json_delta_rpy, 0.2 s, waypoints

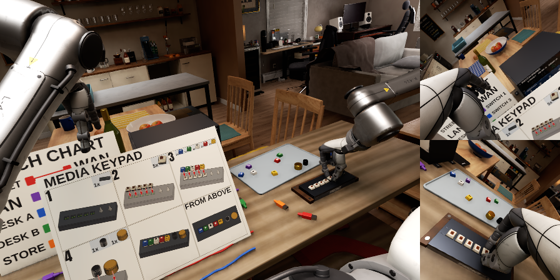R 486 -163 38, 0 0 -100, 100 3 0, 3, tips 16 35 135, 18 61 136, 7 48 69, -11 46 61. L 534 453 333, 0 0 -100, -100 0 0, 104, tips 9 10 133, 25 -112 135, 7 -113 135, -11 -113 131. Base. Camera -8 359 516, 86 -26 -43, -34 -93 -13

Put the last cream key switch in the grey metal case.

{"right": {"position": {"x": 0.2, "y": -0.3, "z": 0.4}, "rotation": {"roll": -0.1, "pitch": -0.1, "yaw": 0.1}, "thumb": {"thumb_x": 0.1, "thumb_y": -0.4, "thumb_z": -0.2}, "index": {"index_x": -0.1, "index_y": 0.8, "index_z": 0.1}, "middle": {"middle_x": -0.1, "middle_y": -0.6, "middle_z": 0.0}, "ring": {"ring_x": 0.0, "ring_y": -0.2, "ring_z": -0.1}}, "left": {"position": {"x": -0.1, "y": 0.0, "z": 0.1}}, "base": {"forward": -0.1, "left": 0.1, "turn_left": 0.0}}
